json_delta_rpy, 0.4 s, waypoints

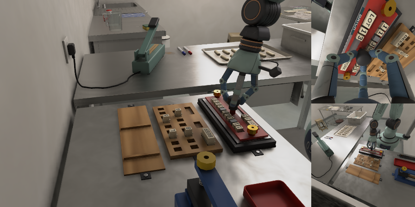R 283 -128 74, 20 7 -98, 98 9 20, 31, tips 0 -24 146, 21 12 146, -19 12 145. Base. Camera 560 527 420, -6 -89 -46, -100 8 -3

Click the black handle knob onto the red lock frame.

{"arm": {"position": {"x": -1.4, "y": 0.4, "z": -1.0}, "rotation": {"roll": 0.0, "pitch": 0.1, "yaw": -0.1}, "grip": 0.11, "thumb": {"thumb_x": 0.0, "thumb_y": 19.2, "thumb_z": -9.1}, "index": {"index_x": -24.0, "index_y": -14.0, "index_z": -14.0}, "middle": {"middle_x": 21.6, "middle_y": -12.8, "middle_z": -11.9}}}
